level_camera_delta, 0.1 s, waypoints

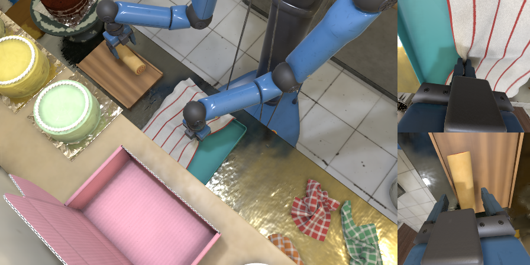R -362 1150 764, -1 100 0, -72 0 -69, 80. L -69 1211 408, -1 100 0, -73 0 69, 8. Base. Camera 2078, -5 94 33, 100 5 0

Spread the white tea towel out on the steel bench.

R500500500 L516479498500500500498 B500500500
